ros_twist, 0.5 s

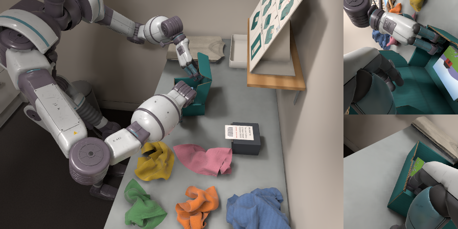R 569 -7 824, 0 -3 -100, -17 98 -3, 45, tips 21 26 153, 30 91 155, 5 91 155. L 631 164 952, 60 11 -79, -19 98 -1, 63, tips 22 -16 153, 30 -99 154, 6 -99 155. Base. Camera 774 -872 1728, -19 68 -71, 98 21 -7

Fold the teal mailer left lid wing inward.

right_twist: {linear: {x: 0.000, y: 0.000, z: 0.000}, angular: {x: 0.00, y: 0.00, z: 0.00}}
right_gripper: {position: 0.051}
right_thumb: {thumb_x: 0.000, thumb_y: 0.000, thumb_z: 0.000}
right_index: {index_x: 0.001, index_y: -0.002, index_z: -0.001}
right_middle: {middle_x: 0.000, middle_y: 0.000, middle_z: 0.000}
left_twist: {linear: {x: 0.047, y: -0.015, z: -0.009}, angular: {x: -0.20, y: 0.31, z: -0.29}}
left_gripper: {position: 0.059}
left_thumb: {thumb_x: 0.000, thumb_y: 0.000, thumb_z: 0.000}
left_index: {index_x: 0.000, index_y: 0.000, index_z: 0.000}
left_middle: {middle_x: 0.000, middle_y: 0.000, middle_z: 0.000}
cmd_vel: {linear: {x: 0.000, y: 0.000}, angular: {z: 0.000}}
